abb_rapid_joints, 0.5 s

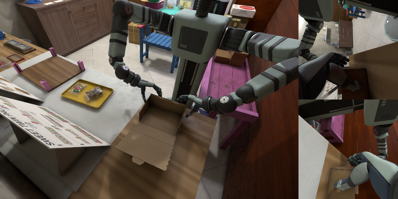R joints 118 17 11 94 -47 -43 -128, 451 -52 846, 22 53 -82, -77 61 19, 69, tips 12 0 105, 18 82 106, 4 82 105, -11 82 102. L joints 116 52 38 111 4 -38 -152, 431 118 847, 34 -46 -82, 60 78 -19, 69, tips 11 0 105, 18 -82 105, 3 -82 105, -10 -82 103. Torso joints 649. Base. Camera 911 186 1380, -60 -33 -73, -51 86 3
T_ROB_R: MoveAbsJ [117.9,16.7,10.6,93.8,-47.3,-42.8,-128.4], vmax, fine, tool0;
T_ROB_R: g_MoveTo 69.3;
T_ROB_R: Set_thumb [11.6,-0.2,104.8];
T_ROB_R: Set_index [17.5,81.6,105.5];
T_ROB_R: Set_middle [3.6,81.8,105.1];
T_ROB_R: Set_ring [-10.7,81.8,102.2];
T_ROB_L: MoveAbsJ [116.3,51.7,37.8,110.6,4.5,-38.1,-152.2], vmax, fine, tool0;
T_ROB_L: g_MoveTo 69.3;
T_ROB_L: Set_thumb [11.3,0.4,104.6];
T_ROB_L: Set_index [17.7,-81.6,105.0];
T_ROB_L: Set_middle [3.3,-81.6,105.0];
T_ROB_L: Set_ring [-10.1,-81.7,102.6];
Set_torso [649.5];
Set_base [0.0,0.0,0.0];

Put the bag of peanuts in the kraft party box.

T_ROB_R: MoveAbsJ [124.2,23.9,12.8,87.8,-47.1,-59.2,-111.9], vmax, fine, tool0;
T_ROB_R: g_MoveTo 75.6;
T_ROB_R: Set_thumb [12.3,-4.9,104.7];
T_ROB_R: Set_index [17.5,83.6,105.5];
T_ROB_R: Set_middle [3.6,83.8,105.1];
T_ROB_R: Set_ring [-10.7,83.8,102.2];
T_ROB_L: MoveAbsJ [121.8,54.4,41.5,104.1,7.3,-55.1,-138.0], vmax, fine, tool0;
T_ROB_L: g_MoveTo 79.4;
T_ROB_L: Set_thumb [12.4,6.7,104.5];
T_ROB_L: Set_index [17.7,-84.6,105.0];
T_ROB_L: Set_middle [3.3,-85.1,105.0];
T_ROB_L: Set_ring [-10.1,-85.2,102.6];
Set_base [0.0,-0.1,0.0];
